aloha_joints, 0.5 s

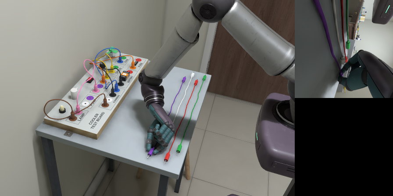R joints -4 59 -11 95 56 87 130, 439 148 831, 17 81 -56, -98 21 1, 0, tips 15 35 124, 16 58 125, 7 44 67, -10 40 59, -21 41 53. Torso joints 669. Base. Camera 288 787 1534, 22 -76 -61, -94 -32 7
[-0.069, 1.026, -0.195, 1.654, 0.969, 1.517, 2.274, 0.00, 0.015, 0.035, 0.124, 0.016, 0.058, 0.125, 0.007, 0.044, 0.067, -0.010, 0.040, 0.059, -0.021, 0.041, 0.053, 0.669, 0.000, 0.000, 0.000]

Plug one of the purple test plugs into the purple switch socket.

[-0.090, 0.871, -0.227, 1.674, 0.925, 1.582, 2.400, 0.01, 0.016, 0.041, 0.122, 0.017, 0.052, 0.123, 0.007, 0.045, 0.064, -0.010, 0.043, 0.057, -0.021, 0.042, 0.052, 0.669, 0.000, 0.000, 0.000]
